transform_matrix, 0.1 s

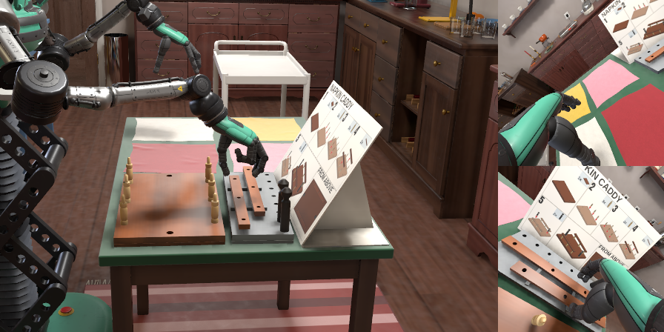R 550 -260 871, 0 0 -100, 100 -1 0, 50, tips 15 17 124, 23 83 125, 7 82 125, -9 40 66, -21 39 60. L 417 263 991, 1 0 -100, -100 0 -1, 96, tips 15 12 123, 21 -106 124, 4 -106 125, -13 -107 122, -28 -104 102. Base. Camera 385 -1682 1406, 12 93 -34, 99 -12 3
right matrix: 0.010 1.000 0.000 0.550 1.000 -0.010 -0.002 -0.260 -0.002 0.000 -1.000 0.871; gripper: 0.050; thumb: 0.015 0.017 0.124; index: 0.023 0.083 0.125; middle: 0.007 0.082 0.125; ring: -0.009 0.040 0.066; little: -0.021 0.039 0.060
left matrix: -0.001 -1.000 0.006 0.417 -1.000 0.001 -0.005 0.263 0.004 -0.006 -1.000 0.991; gripper: 0.096; thumb: 0.015 0.012 0.123; index: 0.021 -0.106 0.124; middle: 0.004 -0.106 0.125; ring: -0.013 -0.107 0.122; little: -0.028 -0.104 0.102
base: 0.000 0.000 0.000

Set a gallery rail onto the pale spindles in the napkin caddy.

right matrix: 0.011 1.000 0.001 0.550 1.000 -0.011 -0.003 -0.260 -0.003 0.001 -1.000 0.863; gripper: 0.033; thumb: 0.015 0.024 0.124; index: 0.023 0.071 0.125; middle: 0.007 0.070 0.125
left matrix: -0.001 -1.000 0.006 0.417 -1.000 0.001 -0.006 0.262 0.006 -0.006 -1.000 0.991
